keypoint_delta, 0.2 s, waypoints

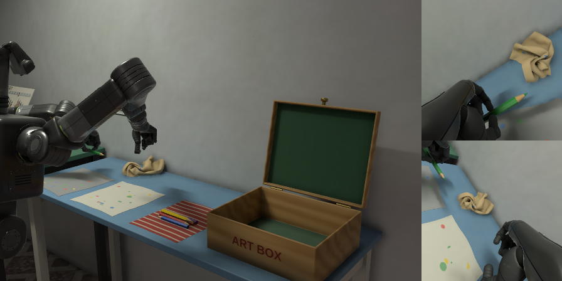R -261 446 1585, 0 100 0, 19 0 98, 25, tips 16 19 107, 16 74 108, 6 44 74, -10 41 66, -21 39 59. L -519 514 1836, 1 100 0, -52 0 -85, 2, tips 18 -34 107, 19 -56 108, 6 -44 64, -10 -42 57, -22 -41 52. Base. Camera 615, 0 25 97, 100 1 0

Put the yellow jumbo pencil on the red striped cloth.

R501500498501500505499500496t500500500i500500500m500500500r500500499l500500500 L503499498500499503496500496t500496498i501505497m500500500r501501501l501501501 B490477496
